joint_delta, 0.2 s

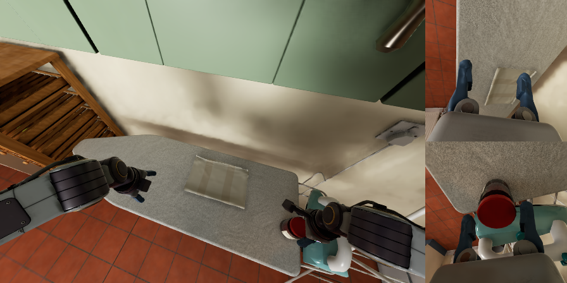R joints 151 61 41 139 75 -23 -93, 266 -283 978, 0 0 -100, 95 -31 0, 72. L joints 147 38 44 116 60 -28 -125, 382 219 1034, 17 -5 -98, 94 -28 18, 72. Torso joints 709. Base. Head 0 55. Camera 232 0 1502, 57 0 -82, 0 -100 0

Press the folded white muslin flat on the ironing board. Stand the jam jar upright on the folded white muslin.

R491505493503495516500500
